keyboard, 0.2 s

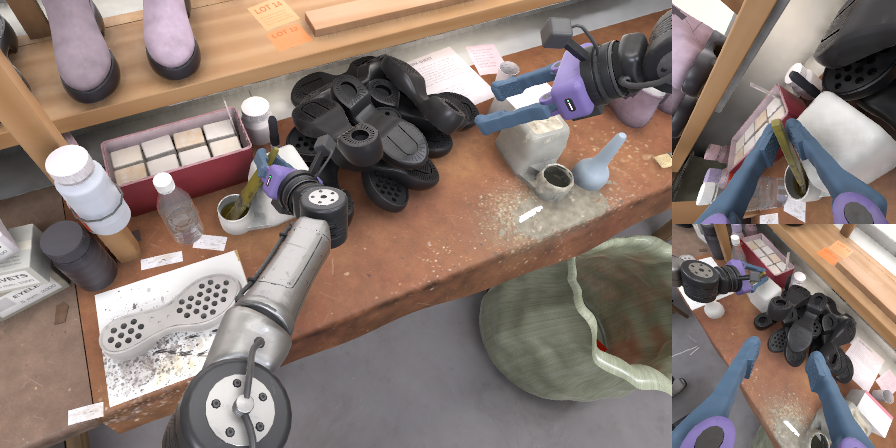R 233 440 457, -63 71 32, 45 0 89, 58. L -101 626 506, -48 37 79, 79 57 21, 7. Camera 766, 3 86 52, 100 -3 0

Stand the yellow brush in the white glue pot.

L> z24
